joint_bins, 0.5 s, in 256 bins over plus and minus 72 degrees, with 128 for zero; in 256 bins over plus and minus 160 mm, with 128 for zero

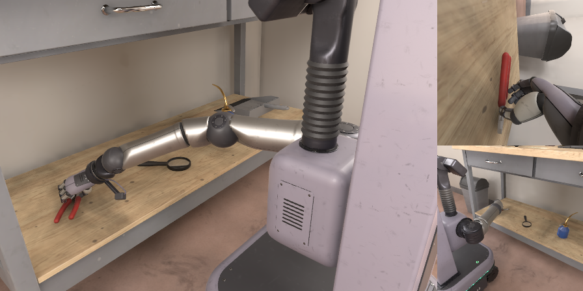R joints 94 -14 52 39 -91 -20 -9, 684 178 23, 62 -18 -76, 34 94 6, 24, tips 12 27 103, 16 74 105, 4 54 103, -10 64 102. Torso joints 114. Camera -202 554 592, 60 -67 -43, -75 -66 -2

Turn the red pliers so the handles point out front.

130 165 146 167 148 136 71 13 128 129 127 128 126 128 128 125 128 128 126 128 128
